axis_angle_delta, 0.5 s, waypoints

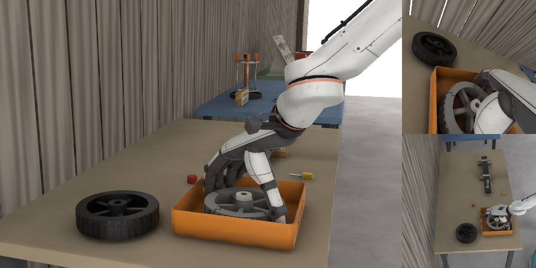R 664 61 26, 0 -1 -100, 93 -36 1, 136, tips 21 -30 168, 30 169 162, 6 162 170, -18 160 167, -40 160 136. Camera 269 808 382, 54 -81 -24, -83 -55 0

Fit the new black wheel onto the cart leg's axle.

position: 0.0 0.0 4.4; thumb: 0.0 0.1 -0.1; index: 0.0 -0.4 0.5; middle: 0.0 0.0 0.0; ring: 0.0 0.3 -0.2; little: 0.0 0.0 0.0
